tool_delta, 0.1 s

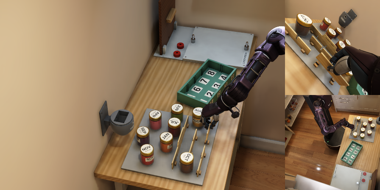R 205 1339 1316, 0 100 0, -99 0 11, 2, tips 13 32 104, 18 46 105, 3 45 105, -11 41 102, -23 41 92. Base. Camera 1417, -3 66 75, 100 4 0

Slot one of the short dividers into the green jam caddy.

R500500489500500500498t500504499i500497499m500500500r500499500l500500500 B500500500
